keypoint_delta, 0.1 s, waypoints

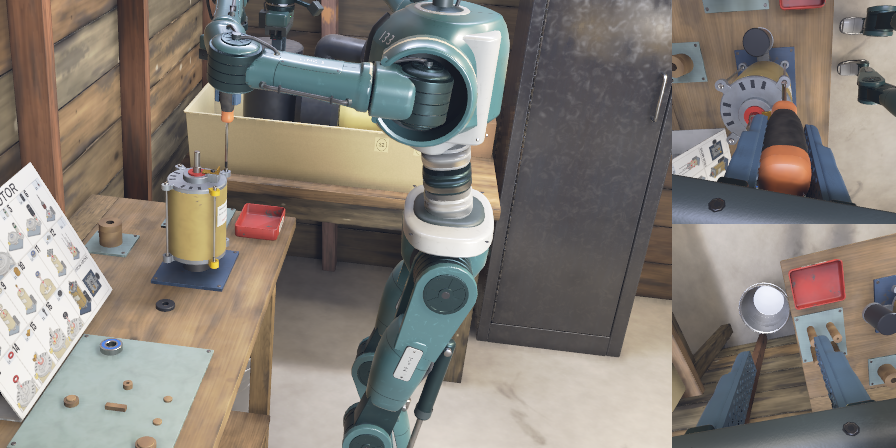R -92 537 1938, 1 100 1, -10 1 -99, 50. L -178 546 1689, -1 100 0, 92 1 -39, 29. Base. Camera 921, 3 43 90, 100 -7 0

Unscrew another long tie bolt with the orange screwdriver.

R500500500500500499501499499 L500496499466501503535501501 B500499500
